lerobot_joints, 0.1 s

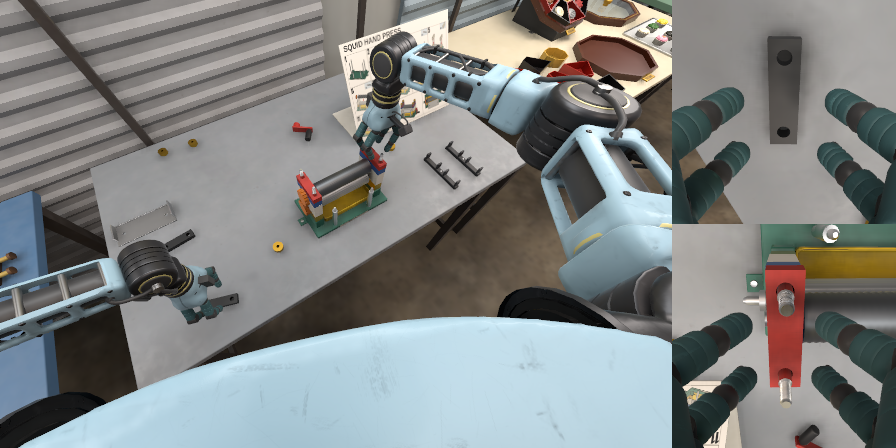R joints 80 34 -88 68 85 -83 -76, 575 -215 181, -1 2 -100, -35 94 2, 34, tips 18 -25 131, 19 25 131, -19 25 131, -19 -25 131. L joints 57 72 -98 128 -125 67 67, 304 250 64, 0 0 -100, 100 4 0, 44, tips 18 30 131, 19 -30 131, -19 -29 131, -19 29 131. Torso joints 843. Base. Camera 117 -13 674, 46 -10 -88, -21 -98 0
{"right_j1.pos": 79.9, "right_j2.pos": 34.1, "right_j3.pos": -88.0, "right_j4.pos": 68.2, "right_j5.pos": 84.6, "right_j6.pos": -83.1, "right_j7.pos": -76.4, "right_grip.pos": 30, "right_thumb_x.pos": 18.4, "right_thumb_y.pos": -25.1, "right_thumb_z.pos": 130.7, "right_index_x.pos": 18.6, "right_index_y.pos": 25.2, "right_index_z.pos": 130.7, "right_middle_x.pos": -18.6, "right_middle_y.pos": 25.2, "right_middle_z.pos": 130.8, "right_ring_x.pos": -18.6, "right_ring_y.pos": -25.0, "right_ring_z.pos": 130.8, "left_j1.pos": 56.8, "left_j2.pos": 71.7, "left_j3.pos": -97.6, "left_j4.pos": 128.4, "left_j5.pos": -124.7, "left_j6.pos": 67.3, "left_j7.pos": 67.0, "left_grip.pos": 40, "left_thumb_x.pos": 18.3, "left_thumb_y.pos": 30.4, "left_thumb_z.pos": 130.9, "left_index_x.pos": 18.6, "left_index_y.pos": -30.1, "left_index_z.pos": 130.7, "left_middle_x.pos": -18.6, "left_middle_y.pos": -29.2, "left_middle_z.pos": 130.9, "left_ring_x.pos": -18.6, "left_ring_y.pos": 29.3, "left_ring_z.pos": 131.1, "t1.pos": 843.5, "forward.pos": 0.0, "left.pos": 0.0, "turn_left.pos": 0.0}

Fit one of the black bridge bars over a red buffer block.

{"right_j1.pos": 79.9, "right_j2.pos": 34.1, "right_j3.pos": -88.0, "right_j4.pos": 68.1, "right_j5.pos": 84.6, "right_j6.pos": -83.1, "right_j7.pos": -76.4, "right_grip.pos": 31, "right_thumb_x.pos": 18.4, "right_thumb_y.pos": -24.9, "right_thumb_z.pos": 130.7, "right_index_x.pos": 18.6, "right_index_y.pos": 25.6, "right_index_z.pos": 130.6, "right_middle_x.pos": -18.6, "right_middle_y.pos": 25.3, "right_middle_z.pos": 130.8, "right_ring_x.pos": -18.6, "right_ring_y.pos": -25.2, "right_ring_z.pos": 130.7, "left_j1.pos": 53.9, "left_j2.pos": 68.7, "left_j3.pos": -99.0, "left_j4.pos": 123.8, "left_j5.pos": -127.8, "left_j6.pos": 64.0, "left_j7.pos": 67.6, "left_grip.pos": 26, "left_thumb_x.pos": 18.3, "left_thumb_y.pos": 21.0, "left_thumb_z.pos": 128.9, "left_index_x.pos": 18.6, "left_index_y.pos": -16.6, "left_index_z.pos": 127.6, "left_middle_x.pos": -18.6, "left_middle_y.pos": -16.3, "left_middle_z.pos": 127.8, "left_ring_x.pos": -18.6, "left_ring_y.pos": 15.8, "left_ring_z.pos": 128.0, "t1.pos": 843.5, "forward.pos": 0.2, "left.pos": -0.1, "turn_left.pos": 0.0}
